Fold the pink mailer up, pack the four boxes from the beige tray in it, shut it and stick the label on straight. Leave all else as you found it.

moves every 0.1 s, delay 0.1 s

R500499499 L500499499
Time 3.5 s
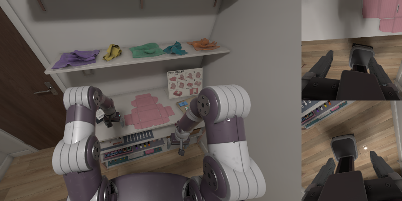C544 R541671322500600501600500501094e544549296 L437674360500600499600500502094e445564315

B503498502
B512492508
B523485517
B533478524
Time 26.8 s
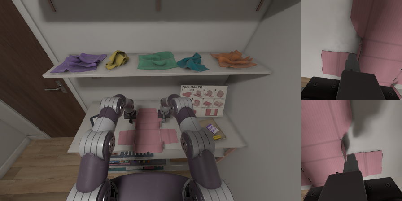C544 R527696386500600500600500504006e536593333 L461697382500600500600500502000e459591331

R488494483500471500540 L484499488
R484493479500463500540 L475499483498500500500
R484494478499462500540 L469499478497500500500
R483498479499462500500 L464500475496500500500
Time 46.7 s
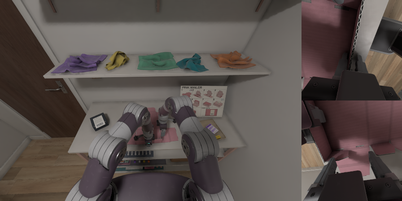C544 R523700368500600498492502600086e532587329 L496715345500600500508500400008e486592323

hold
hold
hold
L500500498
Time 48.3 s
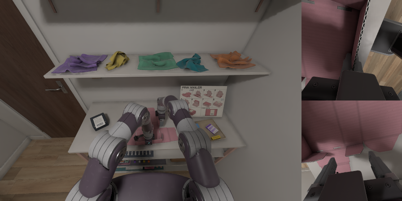C544 R521698389500600499492501600086e533598335 L497715346500600500509500400007e485592323

R500523501
R500515499
R500509498
R500504496
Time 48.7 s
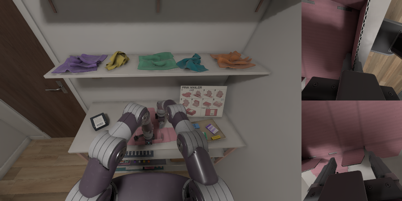C544 R521708390500600500492500600086e533608337 L497715346500600500509500400007e485592323

R500501495
R500500495
R500500497
hold
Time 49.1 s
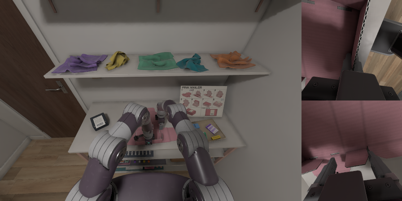C544 R521708388500600500493500600086e533606337 L497715346501600500509500400007e485592323

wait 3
R500500499
hold
hold
R500500498
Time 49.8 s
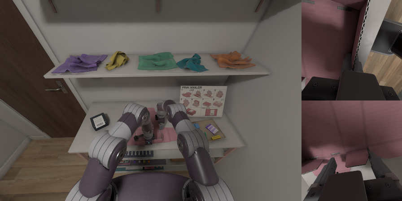C544 R521708388500600500493500600086e533605336 L497715346501600500509500400007e485592323

hold
R500500497
R501499496
R501498495
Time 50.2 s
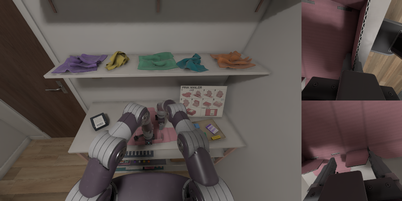C544 R521708387500600501493499600087e533604336 L497715346501600500509500400007e485592323

R501497494
R501496493
R501496493
R501496492
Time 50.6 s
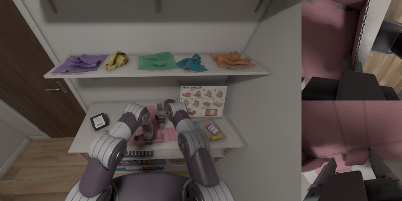C544 R521706386500600501493499600087e533601335 L497715346501600500509500400007e485592323

R501496491
R501496490
R501496490
hold
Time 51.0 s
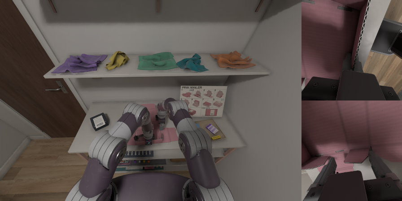C544 R522704384500600502493498600087e533598334 L497715346501600500509500400007e485592323

R500500495
hold
hold
hold
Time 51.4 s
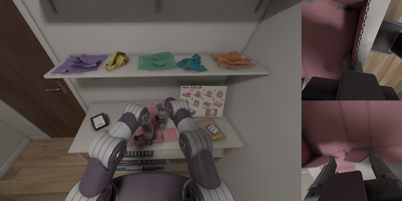C544 R522703383500600502493498600087e533597334 L497715346500600500509500400007e485592323

R501500493
R501497490
R501497488
R502498488
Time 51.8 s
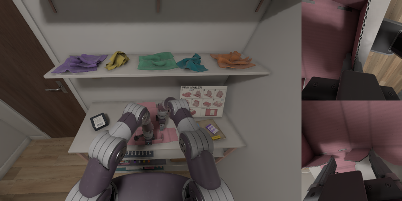C544 R522702382500600502493498600087e533595333 L497715346501600500509500400007e485592323

R502498486
R502499485 L499512498
R502500485
R502502484
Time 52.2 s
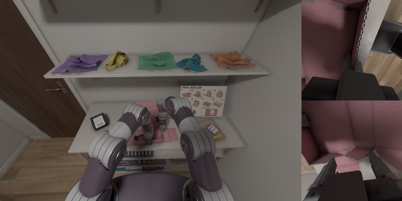C544 R522699377500600502493497600087e533590331 L497715346500600500509500400007e486592323

R502503483
R502504483
R502506483 L499509498
R501507485 L499506498
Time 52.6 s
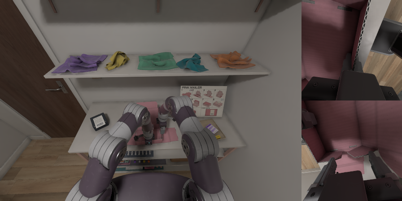C544 R523699372499600503493497600087e533586329 L497715346500600500509500400007e486592324

R501507488 L499504498
R501508490 L499502498
L500501498
hold
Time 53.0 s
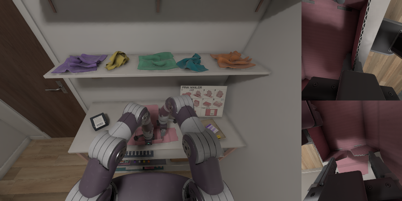C544 R523699368499600503493497600086e533585328 L496715346500600500509500400007e485592323

hold
hold
R501508495497500499476 L499501498499501500540
R501509495 L499501498499501500540
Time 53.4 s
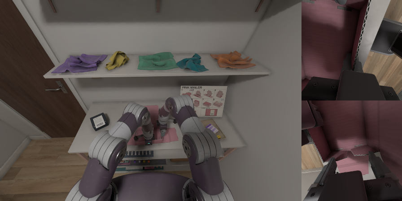C544 R523699368499600503493497600086e533585328 L497715346500600500509500400007e486592323

L500500500500501500530
L501497500
L501489499
L500480499
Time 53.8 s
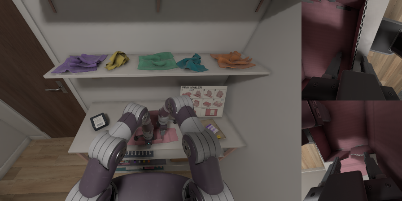C544 R523700367500600501493499600062e532585328 L496714345500600500508500400052e485590322

L500468499
L499459498499499500500
L491455498499491500500
L480457500500481500500
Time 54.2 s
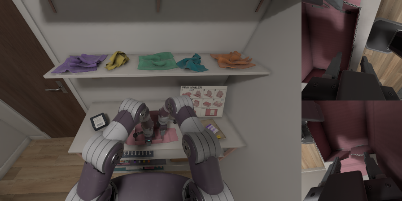C544 R523700367500600501493499600062e532585328 L496701345501600500509500400052e484580319

L469467502499472500500
L461479502499466501500
L458484503499463501500
L458485503499462500500
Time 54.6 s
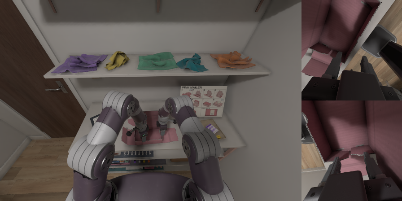C544 R523700367500600501493499600062e533586328 L482686346501600500552500415052e470566314

L455487505498463499500
L451491507497464498500
L447497509496466496500
L446502512495469494500
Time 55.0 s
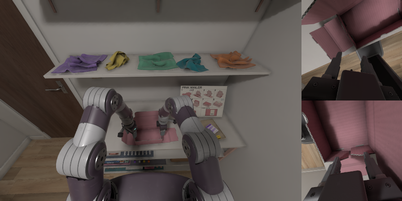C544 R523700367500600501493499600062e532586328 L465681348504600498586496449052e459563314

L446504513494471492500
L448508513494472491500
L462522510495478488500
L480537507497485484500
